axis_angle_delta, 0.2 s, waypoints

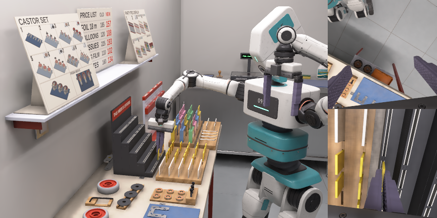R 499 -353 74, 3 -10 -99, 77 -63 9, 4. L 329 300 444, 0 0 -100, 0 100 0, 128. Base. Camera 1277 1258 807, -43 -86 -27, -89 45 -1

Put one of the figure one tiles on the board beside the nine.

right position: -0.1 0.6 -0.4; rotation: 0.80 0.41 0.44 1.2; gripper: 0.0
left position: 0.0 0.0 0.0
base: 0.0 0.0 0.0
